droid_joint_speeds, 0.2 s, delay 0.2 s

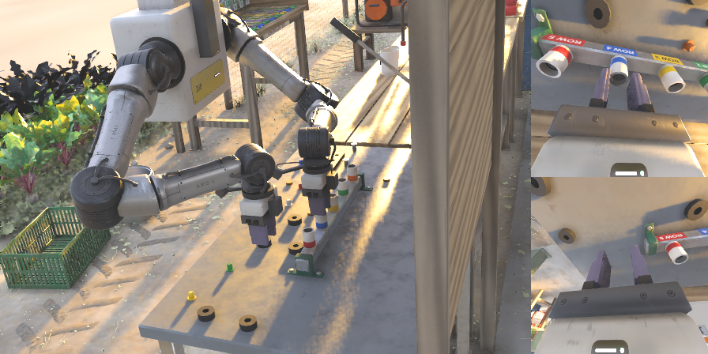R joints 8 65 -24 126 61 -92 45, 351 -372 143, 0 0 -100, 5 100 0, 33. L joints 54 -8 -79 78 51 -96 77, 422 -162 109, 0 0 -100, 5 100 0, 29. Torso joints 423. Camera 855 -1531 837, -35 85 -40, 94 33 -12

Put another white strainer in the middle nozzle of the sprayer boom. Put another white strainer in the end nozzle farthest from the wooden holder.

[0.29, -0.60, -0.47, 0.05, -0.39, -0.37, 0.40, 0.65, -0.03, 0.54, -0.01, 0.66, 0.09, -0.07, 0.11, 0.65, 0.001]
